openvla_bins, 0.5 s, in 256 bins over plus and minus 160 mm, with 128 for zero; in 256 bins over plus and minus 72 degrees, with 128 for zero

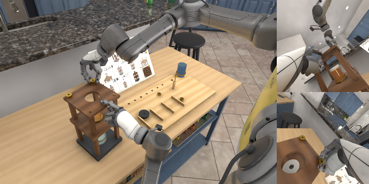R -194 -53 845, -2 77 64, -94 -23 25, 15, tips 16 35 134, 26 67 135, 7 66 135, -11 46 60. L -120 101 777, -76 7 64, 40 83 39, 0, tips 27 -85 102, 31 -119 131, 5 -44 70, -11 -40 63. Base. Camera 836, 2 -76 -65

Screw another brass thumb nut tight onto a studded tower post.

129 130 127 126 203 193 40 128 116 131 129 134 130 128 132 130 128 128 128 128 128 128 128 128 128 0 128 128 128 128 128 128 128 128 128 128 128 128 128 128 128
